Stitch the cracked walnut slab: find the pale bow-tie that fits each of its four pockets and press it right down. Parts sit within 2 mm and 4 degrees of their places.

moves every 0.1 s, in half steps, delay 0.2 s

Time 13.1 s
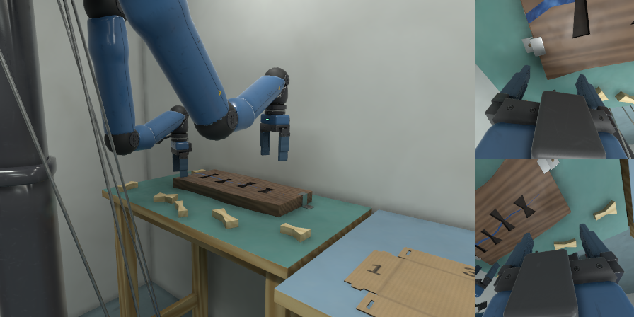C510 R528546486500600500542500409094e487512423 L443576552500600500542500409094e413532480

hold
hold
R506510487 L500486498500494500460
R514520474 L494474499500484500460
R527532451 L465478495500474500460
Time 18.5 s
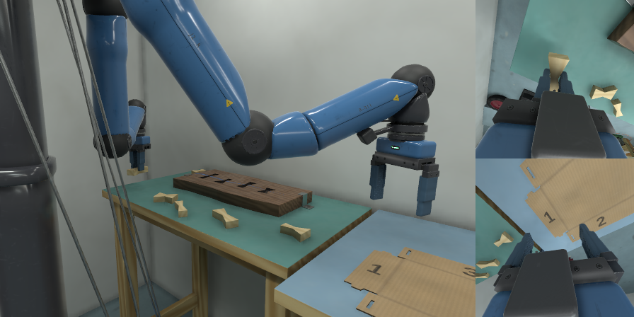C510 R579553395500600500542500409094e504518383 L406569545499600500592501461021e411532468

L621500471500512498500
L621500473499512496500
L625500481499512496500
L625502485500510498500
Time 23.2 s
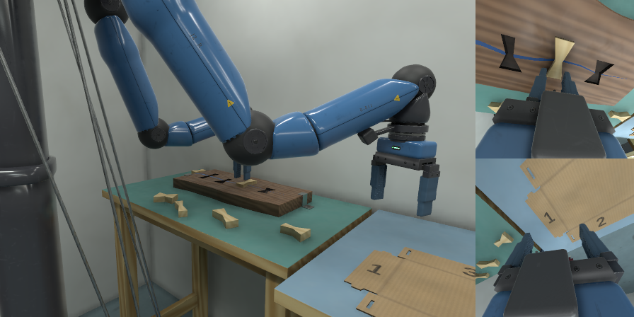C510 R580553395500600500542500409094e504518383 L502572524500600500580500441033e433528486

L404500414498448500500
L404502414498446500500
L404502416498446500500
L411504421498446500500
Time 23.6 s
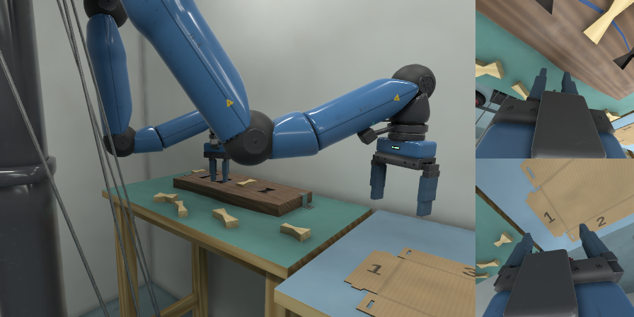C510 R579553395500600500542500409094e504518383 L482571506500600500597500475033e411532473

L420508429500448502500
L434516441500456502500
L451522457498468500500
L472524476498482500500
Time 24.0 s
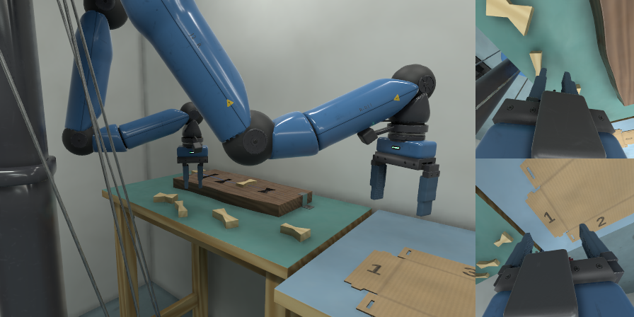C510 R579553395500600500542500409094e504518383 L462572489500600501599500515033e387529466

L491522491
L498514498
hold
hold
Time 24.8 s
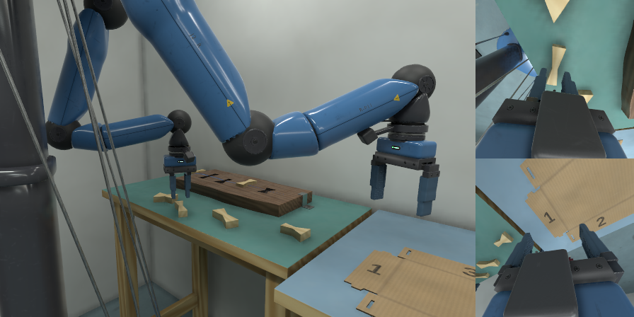C510 R579553395500600500542500409094e504518383 L455578483500600500595500530033e377526466

L500534500
L500528500
L500520500
hold
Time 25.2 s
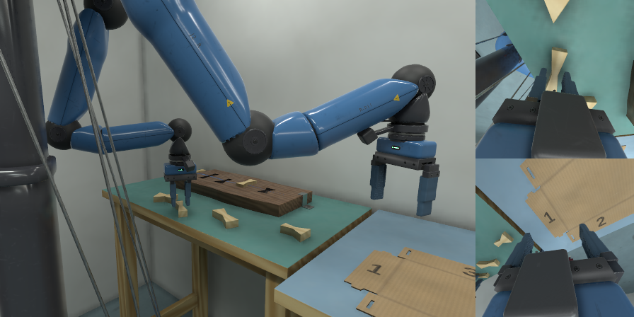C510 R579553395500600500542500409094e504518383 L455585483499600500595501530033e377526466

L500502500
hold
hold
L500500500500500500467
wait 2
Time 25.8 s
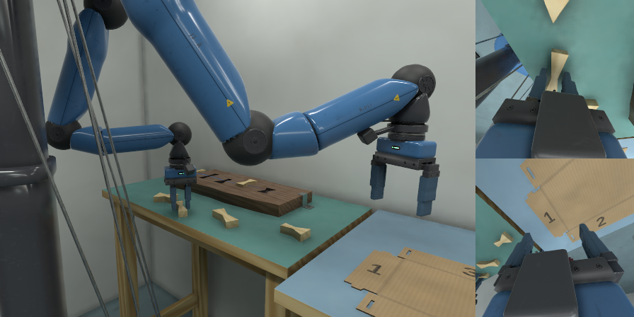C510 R579553395500600500542500409094e504518383 L455587483500600500595500530033e377526466

hold
hold
hold
L500492500
L500478500
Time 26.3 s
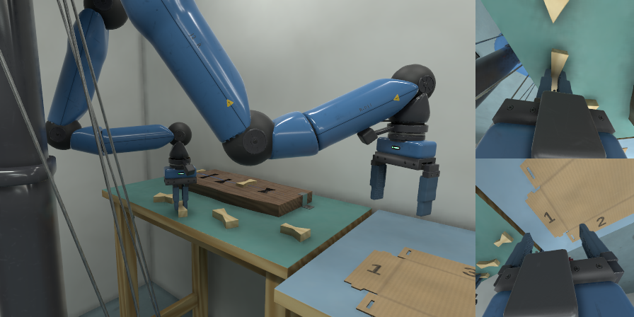C510 R579553395500600500542500409094e504518383 L455587483500600500595500530016e377526466

L501458504
L500436512
L505430536500504500500
L513442571500512500500
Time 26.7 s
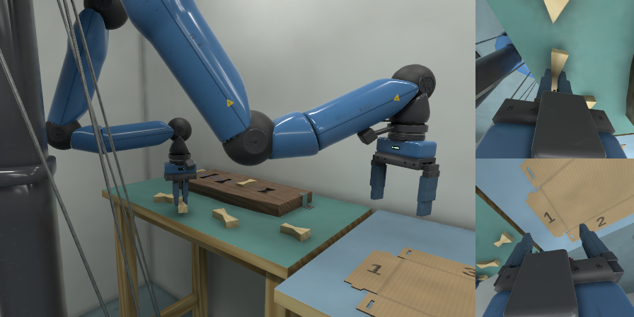C510 R579553395500600500542500409094e504518383 L455582483500600500595500530016e377526466

L519462596500524502500
L523482610500536502500
L522496616502544502500
L520500618502546500500
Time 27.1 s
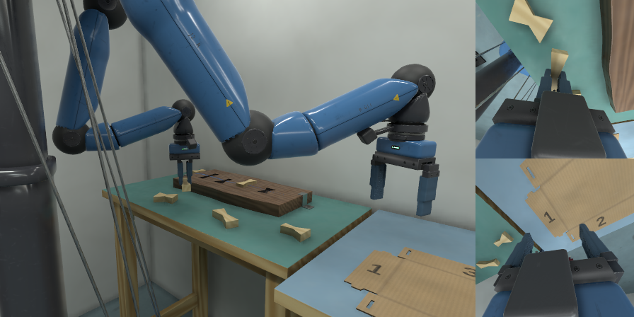C510 R579553394500600500542500409094e504518383 L458569497500600499598500521016e388529462

L520500618502546500500
L520500616502546500500
L522500614502546502500
L522500614502546502500
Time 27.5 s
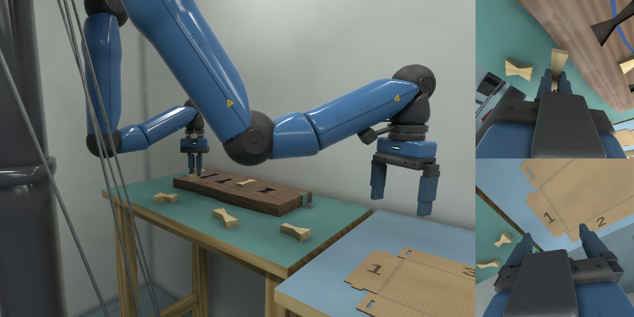C510 R579553395500600500542500409094e504518383 L463569522500600499599499487016e407532470

L521500610502546500500
L517502599500546500500
L515508583500540500500
L512514565502530500500
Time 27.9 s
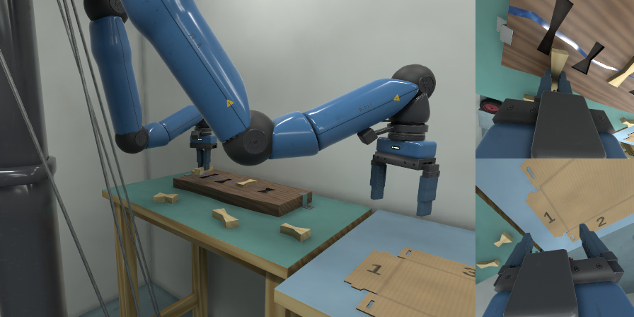C510 R579553395500600500542500409094e504518383 L468569547500600499589500454016e421531486

L508516541502520500500
L503518520
L501514508
hold
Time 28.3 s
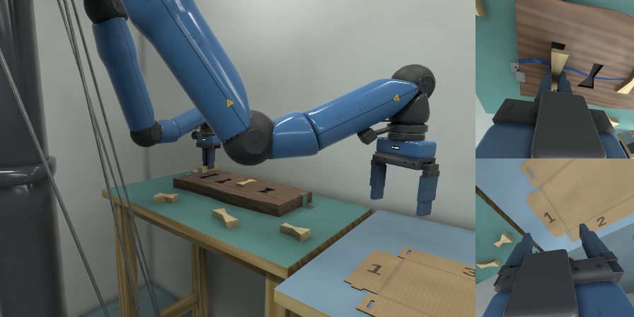C510 R579553395500600500542500409094e504518383 L471572561500600499575500434016e427528497

hold
hold
L500502498
L500506498
L498510500
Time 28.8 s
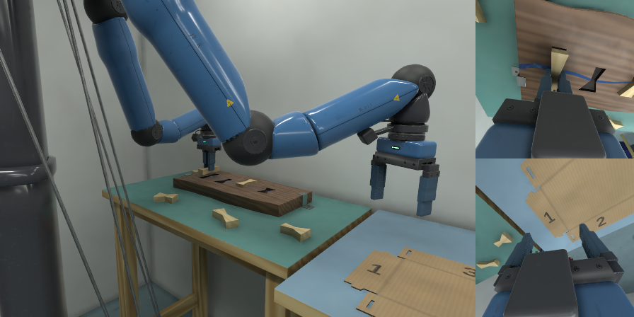C510 R579553395500600500542500409094e504518383 L471573562500600500575500434016e427527497

L498510500
L500510500
L500510500
L500508500
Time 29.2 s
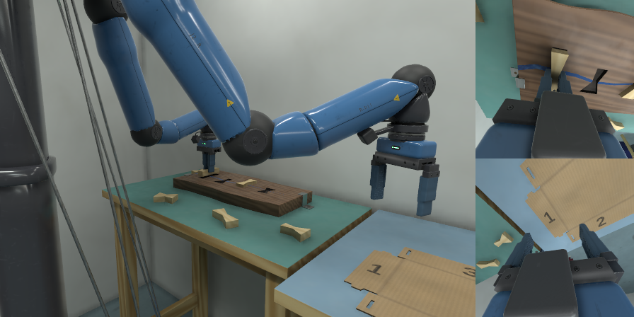C510 R579553395500600500542500409094e504518383 L471575562500600500575500434016e427527497

L500508500
L500510498
L500514500
L500516502
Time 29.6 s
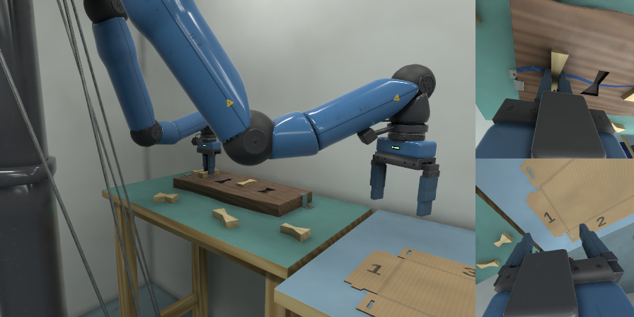C510 R579553395500600500542500409094e504518383 L471577562500600500575500434016e426528497

L500510500500500500500
L500508500
hold
hold
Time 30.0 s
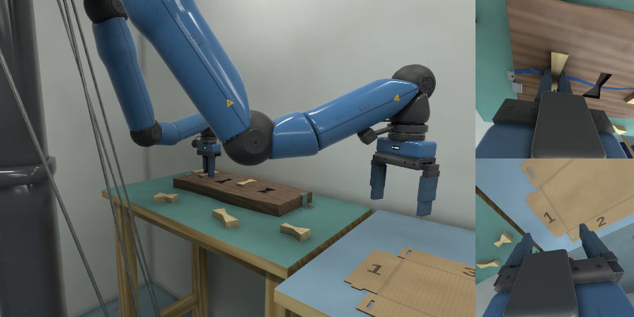C510 R579553395500600500542500409094e504518383 L471579562500600500575500434016e426528496

hold
L500506500500500500527
hold
L500504500
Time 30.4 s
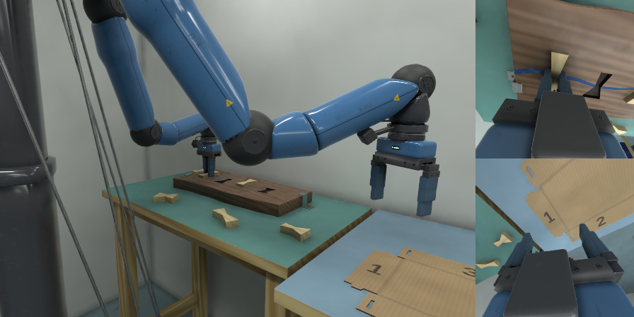C510 R579553394500600500542500409094e504518383 L471579562500600500575500434016e426528497

L500500500
L500496500
L500492500
L500484500
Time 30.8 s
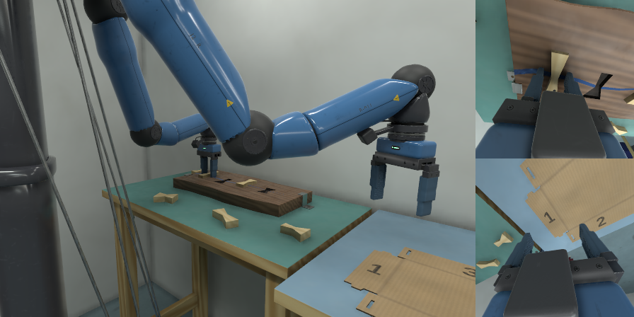C510 R579553395500600500542500409094e504518383 L471580562500600500575500434043e426528496

L497474505
L490468528500502500500
L480468556500506500500
L470480581500510500500
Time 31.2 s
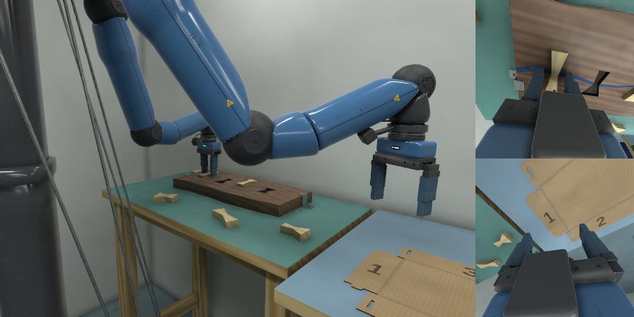C510 R579553395500600500542500409094e504518383 L471576562500600500575500434043e427527497

L463492599500512500500
L462496607500512500500
L462498607500514500500
L464502597502514500500
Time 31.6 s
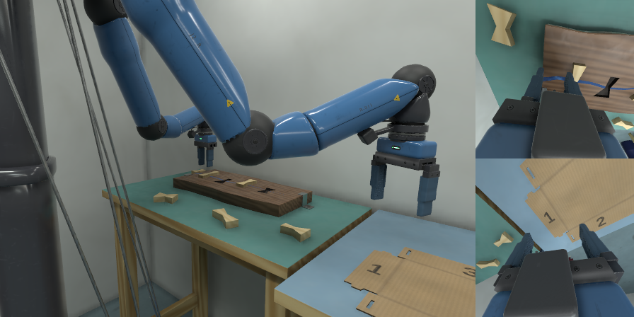C510 R579553395500600500542500409094e504518383 L465572579500600500570500429043e429523509

L470506581502512500500
L477514562502510500500
L485522545502508500500
L492522526
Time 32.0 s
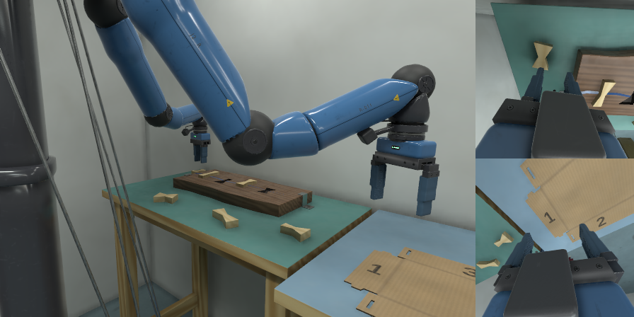C510 R579553395500600500542500409094e504518383 L458573601500600499563499422043e430513526

L496518511
hold
hold
hold
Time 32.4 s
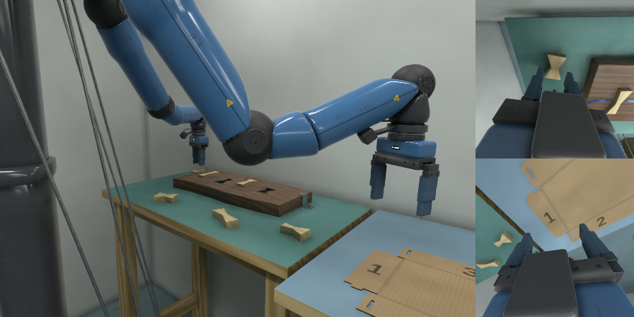C510 R579553395500600500542500409094e504518383 L455577607500600500560500420043e430508532

hold
L500512500
L500524500
L500530500
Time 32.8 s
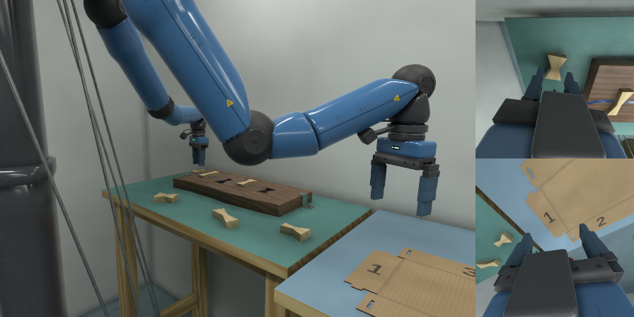C510 R579553395500600500542500409094e504518383 L455577607500600500560500420043e430508532

L500532500
L500528500
L500520500
L500510500
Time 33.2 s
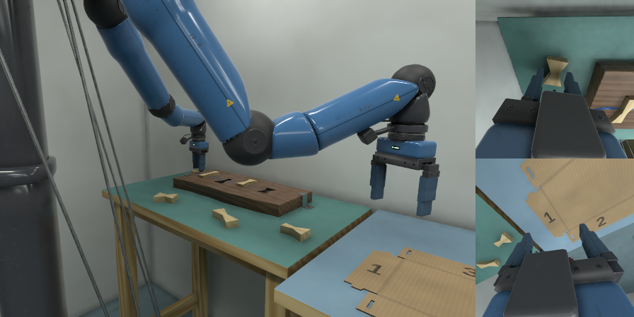C510 R579553395500600500542500409094e504518383 L455584607500600500560500420043e431506533

hold
hold
L500498498500498500460
L500498498500498500460
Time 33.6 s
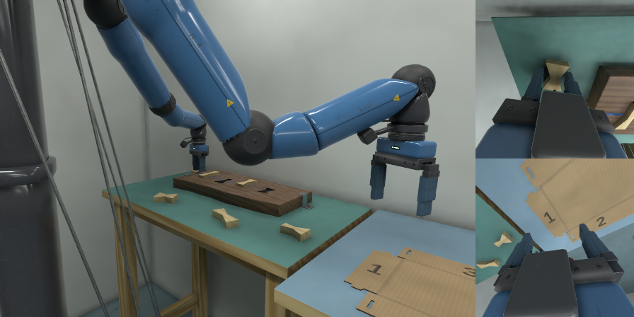C510 R579553395500600500542500409094e504518383 L455587607500600500560500420043e431505535

L500500500500500500460
hold
L500500500500500500461
hold
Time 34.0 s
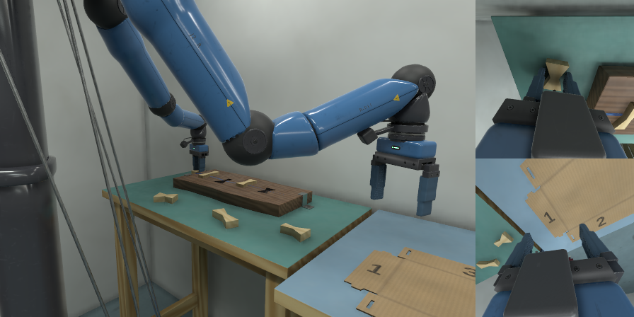C510 R579553395500600500542500409094e504518383 L455587607500600500560500420032e431505534

L498496500
L498484500
L502466498
L508440489
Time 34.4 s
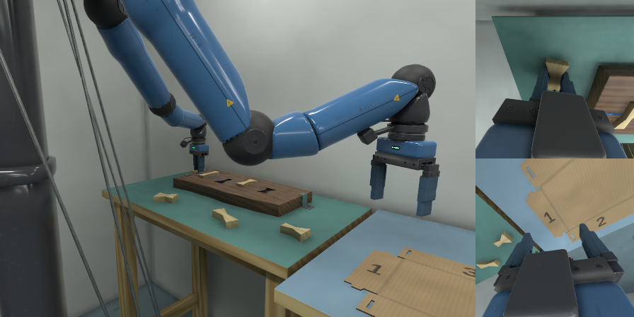C510 R579553395500600500542500409094e504518383 L455586607500600500561500420027e431505534

L518422473
L540434445
L562458418498498500500
L574480402498494500500
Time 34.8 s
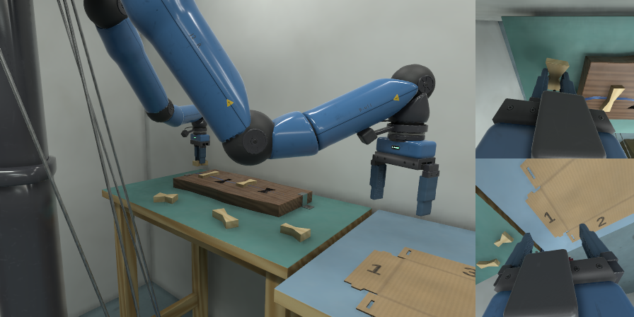C510 R579553395500600500542500409094e504518383 L458572603500600501561500420027e430510529

L576494399498494500500
L576502399498494500500
L576502399500494500500
L575500397500494500500
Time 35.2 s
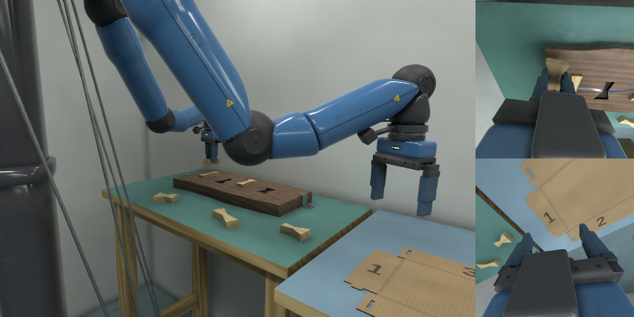C510 R579553395500600500542500409094e504518383 L474569582500600500564500423027e434519515

L576500399498494498500
L576500399498494498500
L576502399498494500500
L576500399500496500500
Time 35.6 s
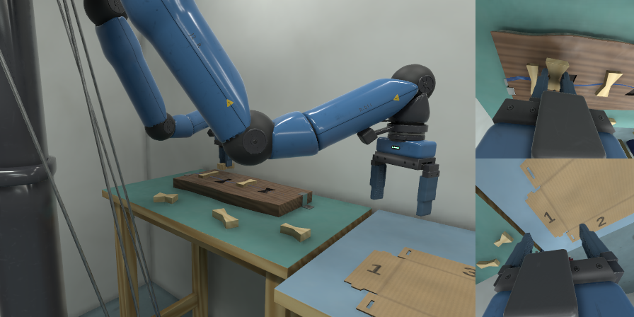C510 R579553395500600500542500409094e504518383 L490569559500600500567500426027e436523503

L576500399500496500500
L574500400498494498500
L574500402498494498500
L571502408500494500500
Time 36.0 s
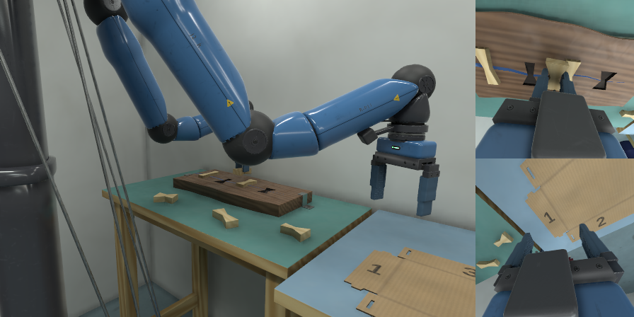C510 R579553395500600500542500409094e504518383 L507569537499600501570501429027e441524494

L564504415500494500500
L552508431498496498500
L538514448498496498500
L522518470
